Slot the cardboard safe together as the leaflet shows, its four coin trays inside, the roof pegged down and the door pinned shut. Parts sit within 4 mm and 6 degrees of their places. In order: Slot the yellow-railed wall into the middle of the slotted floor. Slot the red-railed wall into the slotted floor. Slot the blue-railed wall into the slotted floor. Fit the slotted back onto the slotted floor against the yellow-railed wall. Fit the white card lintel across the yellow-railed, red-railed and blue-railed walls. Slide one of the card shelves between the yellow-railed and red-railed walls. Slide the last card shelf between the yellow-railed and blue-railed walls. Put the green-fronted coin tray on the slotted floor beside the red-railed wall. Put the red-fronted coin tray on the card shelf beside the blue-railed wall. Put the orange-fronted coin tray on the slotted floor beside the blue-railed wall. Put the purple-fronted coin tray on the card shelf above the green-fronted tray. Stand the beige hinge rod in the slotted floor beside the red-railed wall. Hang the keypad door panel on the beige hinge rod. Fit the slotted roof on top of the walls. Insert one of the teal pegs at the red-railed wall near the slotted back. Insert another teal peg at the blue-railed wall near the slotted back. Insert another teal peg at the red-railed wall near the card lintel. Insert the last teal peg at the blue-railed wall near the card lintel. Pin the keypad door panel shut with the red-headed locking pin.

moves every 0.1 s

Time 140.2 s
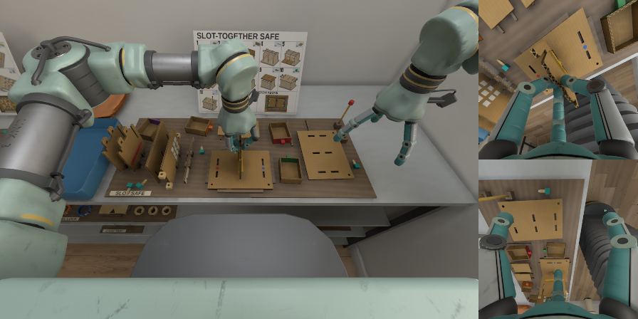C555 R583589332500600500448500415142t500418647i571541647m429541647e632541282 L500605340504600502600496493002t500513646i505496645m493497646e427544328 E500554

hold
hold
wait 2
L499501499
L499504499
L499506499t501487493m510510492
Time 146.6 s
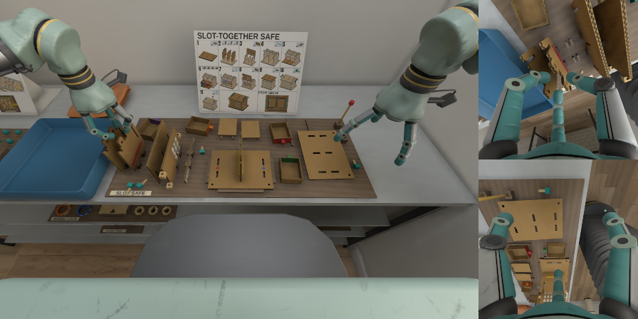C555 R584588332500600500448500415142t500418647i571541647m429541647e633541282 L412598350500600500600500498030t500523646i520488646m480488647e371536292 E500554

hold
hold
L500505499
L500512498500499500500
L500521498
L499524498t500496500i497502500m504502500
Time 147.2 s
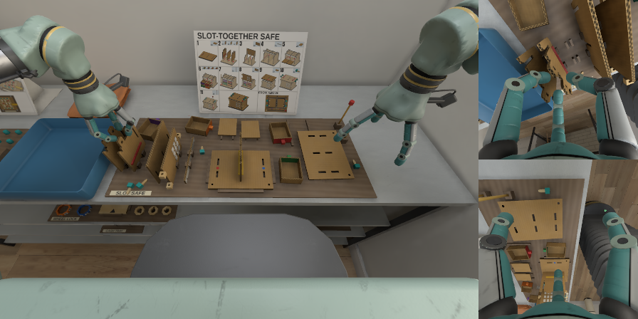C555 R584588332500600500448500415142t500418647i571541647m429541647e633541282 L412601350500600500600500498030t500523646i520488646m480488647e371538292 E500554

L499523499i496502500m504503500
L500518499t500496500i496502500m504503500
L500511499t500496500i496502500m505503500
L500504499500500500500t500496500i496502500m505502500
Lt500496500i496503500m505503500
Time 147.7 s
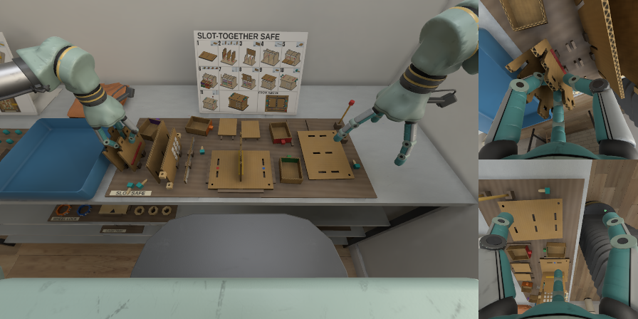C555 R584588332500600500448500415142t500418647i571541647m429541647e633541282 L412609350500600500600500499017t500517646i514491647m486492647e371542293 E500554

Lt500496500i496503500m505503500
Lt500496500i496503500m505503500
Lt500498500i496502500m505503499
Lt500501500i495503500m500501499
Li495503500
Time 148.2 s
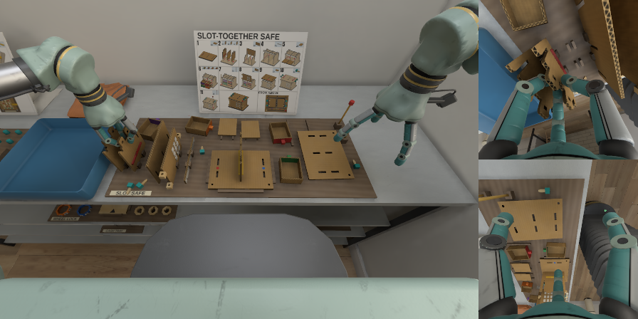C555 R584588332500600500448500415142t500418647i571541647m429541647e633541282 L412609350500600500600500499008t500514647i510494647m491494647e371542293 E500554

Li495503499
L500498498t500496498i496503497m504503498
L500491498t500490496i491506494m511506495
L500482499t500486493i487508490m516509490
L500477499t500486493i486509490m516509490
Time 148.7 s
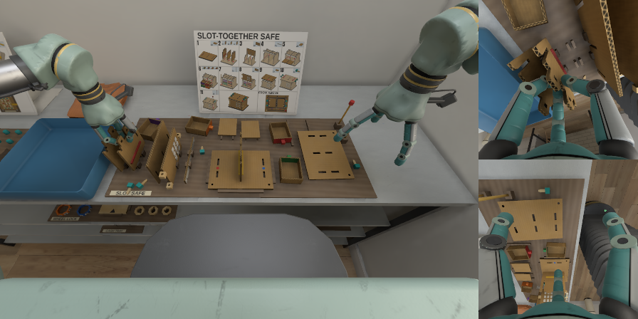C555 R584588332500600500448500415142t500418647i571541647m429541647e633541282 L412607350500600500600500499003t500513646i506496646m493496646e371541292 E500554

L500477499
L500484499
hold
hold
hold
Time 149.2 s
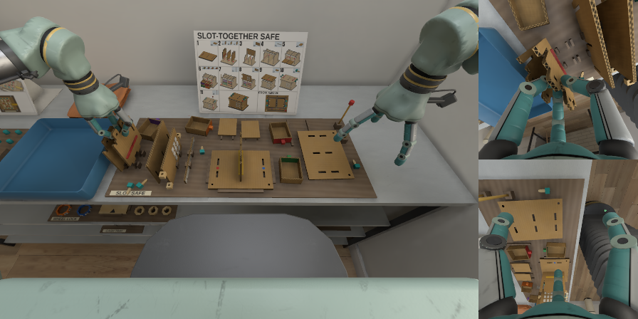C555 R584588332500600500448500415142t500418647i571541647m429541647e633541282 L412601350500600500600500499002t500513646i506496646m494496645e371538292 E500554

L500489499
L501477498
L501460498
L504451498
L517451496
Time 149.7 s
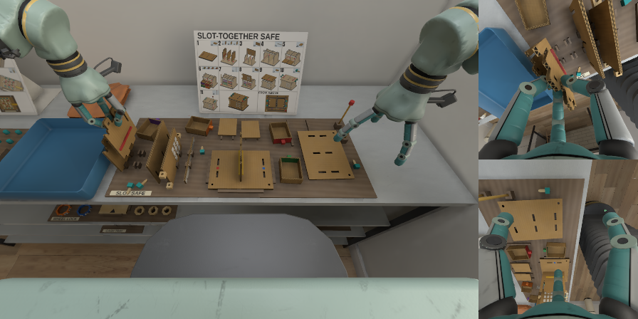C555 R584588332500600500448500415142t500418647i571541647m429541647e633541282 L412588350500600500600500499002t500513646i506496646m494496645e372533292 E500554

L534459494
L551474492499500499500
L560487491
L564496490i487510491
L565499490500500499500
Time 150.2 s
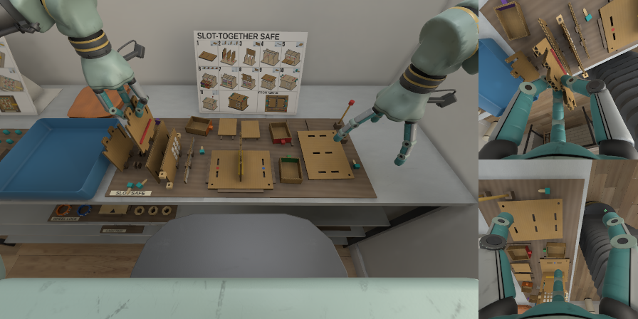C555 R584589332500600500448500415142t500418647i571541647m429541647e632541282 L435580347501600499600499499002t500513646i506496646m494496645e380527300 E500554

L566499490
L566499490
L566499490
L565500489500500499500
L565501489
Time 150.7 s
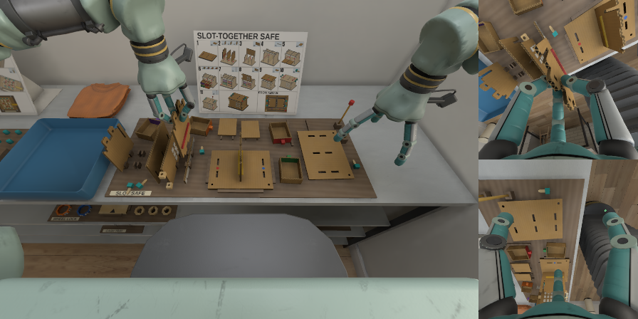C555 R584589332500600500448500415142t500418647i571541647m429541647e632541282 L463580342501600500600499499002t500513646i506496646m494496645e396526313 E500554

L562505490500500498500e546508528
L549521492e537520524
L533539495e525532519
L516552497
L505553498
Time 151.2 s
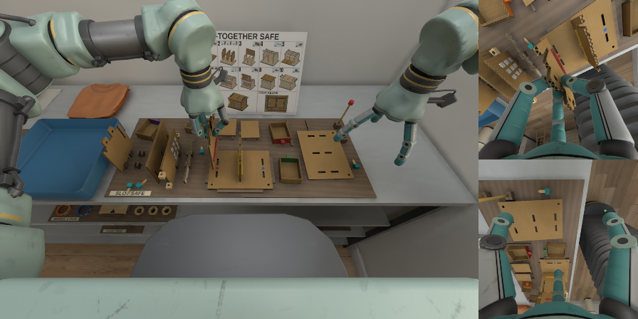C555 R583589332500600500448500415142t500418647i571541647m429541647e632541282 L480593340502600499600498499002t500513646i506496646m494496645e410534322 E500554

L500544498
L499532498
L499518499
hold
L499501499
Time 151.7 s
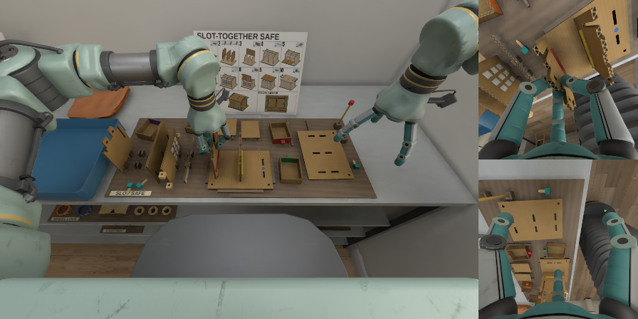C555 R584589332500600500448500415142t500418647i571541647m429541647e632541282 L481605340503600499600497499002t500513646i506496646m494496645e411543323 E500554

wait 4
L498498499t500486493i488510491
hold
hold
hold
L499501498500499500500
L499503498500497500500
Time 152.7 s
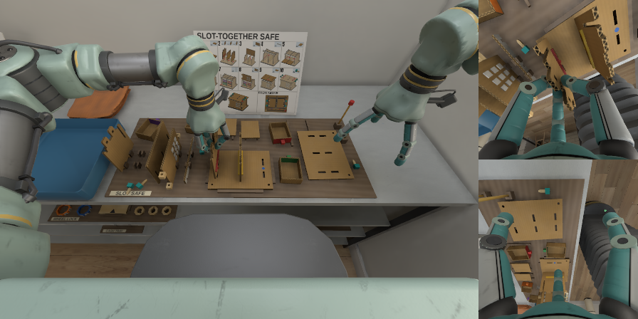C555 R584589332500600500448500415142t500418647i571541647m429541647e632541282 L480605340503600499600497499002t500513646i506496646m494496645e410543323 E500554

L499503498
hold
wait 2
L498500499
L498502499501500500500
L498504499
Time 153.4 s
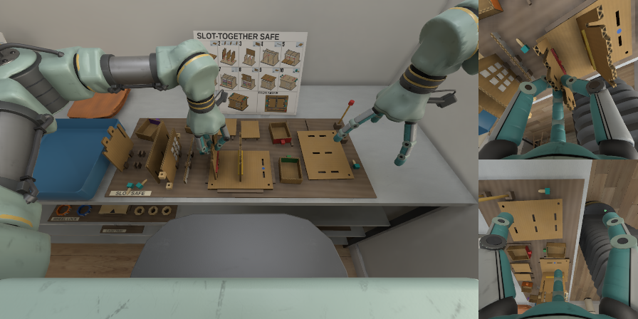C555 R584589332500600500448500415142t500418647i571541647m429541647e632541282 L480606340503600500600497501002t500513646i506496646m494496645e410544323 E500554

L499505498
L499506498
L499499499
L499499499500500500500
hold
